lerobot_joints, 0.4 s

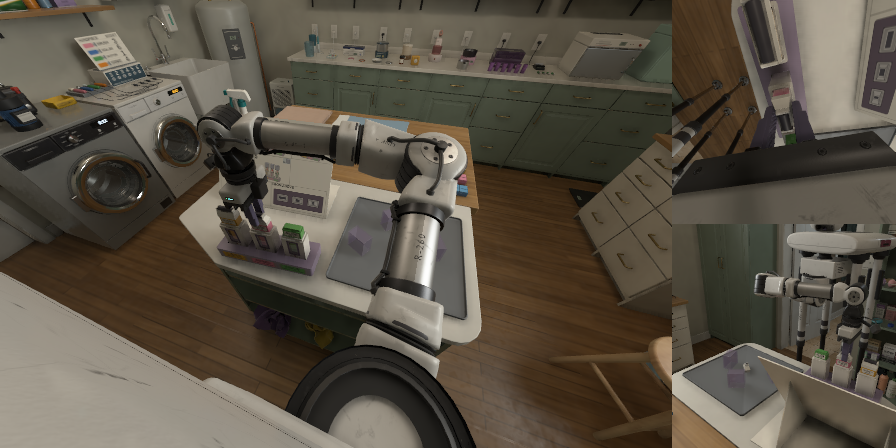R joints 6 106 -82 107 -73 93 5, 542 357 160, 1 -1 -100, 99 13 0, 23. Torso joints 633. Base. Camera 243 28 564, 63 24 -74, 36 -93 0
{"j1.pos": 5.5, "j2.pos": 105.9, "j3.pos": -82.4, "j4.pos": 106.7, "j5.pos": -72.7, "j6.pos": 93.0, "j7.pos": 5.1, "grip.pos": 21, "t1.pos": 633.3, "forward.pos": 0.0, "left.pos": 0.0, "turn_left.pos": 0.0}

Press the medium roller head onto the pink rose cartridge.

{"j1.pos": 5.6, "j2.pos": 105.9, "j3.pos": -82.3, "j4.pos": 106.9, "j5.pos": -72.7, "j6.pos": 92.9, "j7.pos": 5.2, "grip.pos": 32, "t1.pos": 633.1, "forward.pos": 0.0, "left.pos": 0.0, "turn_left.pos": 0.0}
